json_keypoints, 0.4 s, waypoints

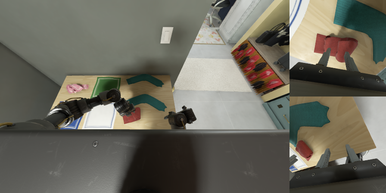R 310 -187 862, 13 32 -94, -34 -87 -35, 50. L 364 115 858, 10 -13 -99, 39 -91 16, 44. Base. Head 0 62. Camera 115 0 1612, 47 0 -88, 0 -100 0
{"right": {"points": [294.3, -226.0, 974.4, 321.9, -156.7, 874.1, 298.1, -217.9, 849.7]}, "left": {"points": [353.0, 130.1, 976.5, 377.0, 85.6, 863.1, 351.9, 143.7, 853.1]}, "base": [0.0, 0.0, 0.000], "head": [0.001, 1.082]}

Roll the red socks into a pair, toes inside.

{"right": {"points": [294.0, -225.3, 974.6, 321.5, -156.0, 874.3, 297.8, -217.2, 849.9]}, "left": {"points": [369.0, 99.4, 986.3, 392.1, 56.6, 872.0, 371.8, 116.8, 863.3]}, "base": [0.2, 0.0, 0.000]}
